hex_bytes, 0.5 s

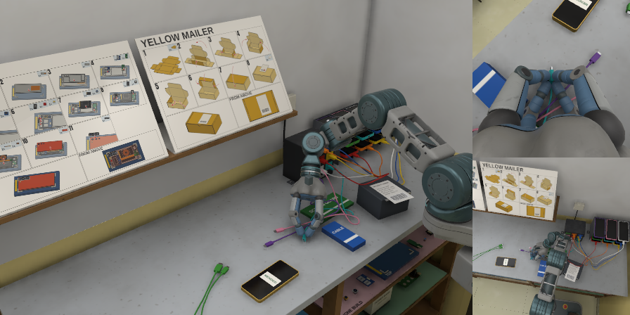R 190 833 1099, -14 75 -65, -58 47 66, 11, tips 0 -16 158, 16 0 157, 0 14 156, -13 0 156. Base. Camera 854, -1 47 88, 100 1 0

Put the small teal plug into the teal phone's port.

7FB805807800800800EC780075E80687B8007FE8007377B38BA8007B2800800800
